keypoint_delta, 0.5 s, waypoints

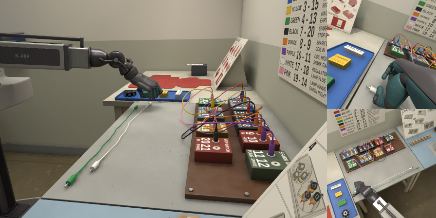R -59 284 1049, 10 94 32, 97 -2 -25, 6, tips 17 30 104, 18 65 105, 6 36 87, -9 32 78, -19 32 70. Base. Camera 314, -1 30 95, 100 2 0

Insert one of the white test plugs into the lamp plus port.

R492506500504495510495496512t500500500i500500500m500500500r500500499l500500501 B500500500
